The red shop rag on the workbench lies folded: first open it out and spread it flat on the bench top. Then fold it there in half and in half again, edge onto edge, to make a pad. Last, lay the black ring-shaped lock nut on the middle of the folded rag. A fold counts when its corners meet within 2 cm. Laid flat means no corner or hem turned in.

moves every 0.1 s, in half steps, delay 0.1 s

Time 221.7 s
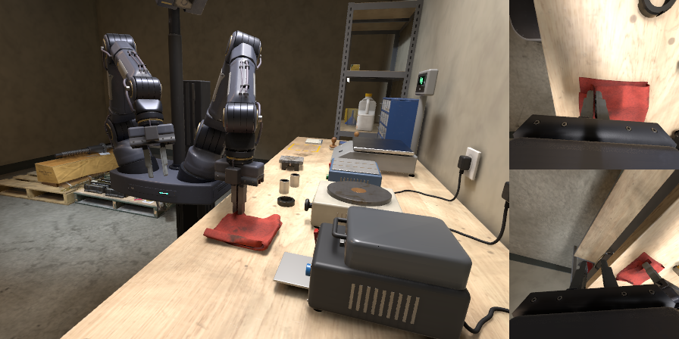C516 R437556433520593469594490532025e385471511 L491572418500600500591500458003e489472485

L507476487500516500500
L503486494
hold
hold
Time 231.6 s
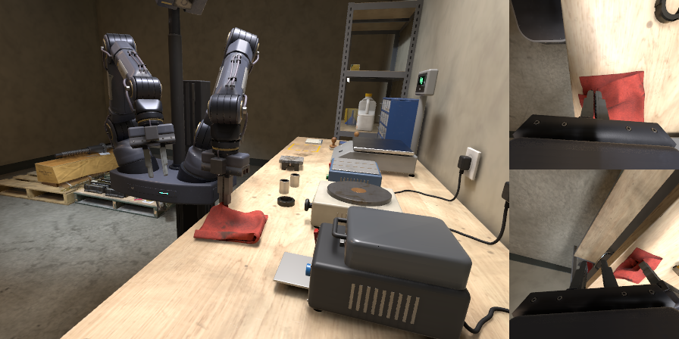C516 R437556433520593469594490532025e385471511 L483569423500600500591500457003e487469490

hold
hold
hold
R506498503506502503500 L503496497500506500500
R516500501512502508500 L505490491500512500500
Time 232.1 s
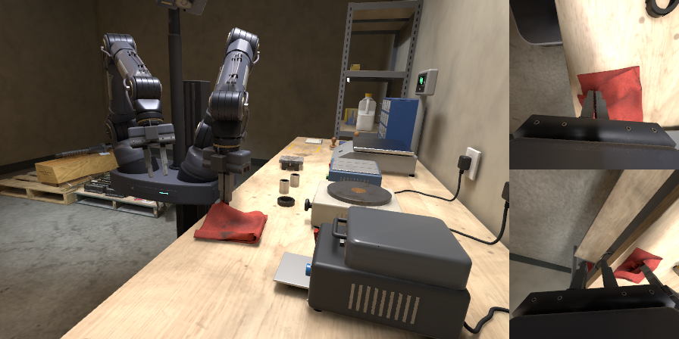C516 R437556433520593469594490532025e385471511 L483568422500600500589500455003e487469490

R527502498520504513500 L509486484500518500500
R534502499526504516500 L511482480499522499500
R538502500529504516500 L513480477499528499500
R543502501529506516500 L515478473500532500500e512512484
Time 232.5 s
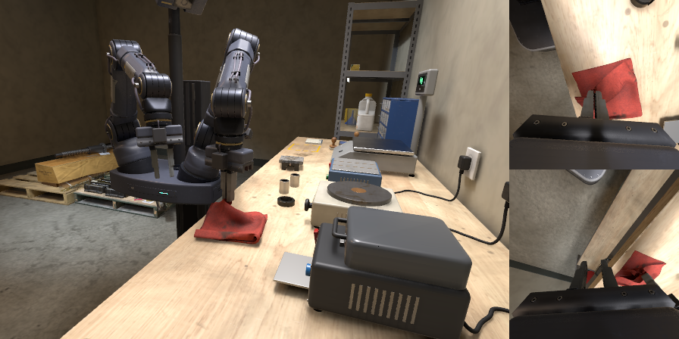C516 R444557433510598484596495528025e396481503 L485565418500600500582500443003e487470488

R545504501520504511500 L514482470500534500500
R548504498510504504500 L519486468500536500500
R547502500500502497500 L516488468500538500500
R547502500494502495500 L516490468500538500500
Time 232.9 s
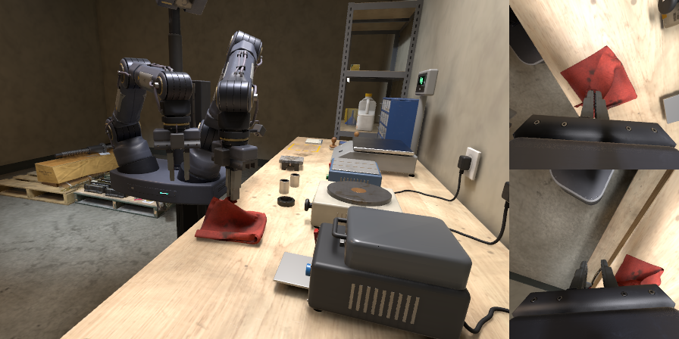C516 R454558432503600497597498524025e405493496 L489561411500600500564500423003e490473483

R545500498491502492500 L516490468499536499500
R547502500491502492500 L519492468499536499500
R547502500491502492500 L516492471500536500500
R542502498493502493500 L513492471499534501500
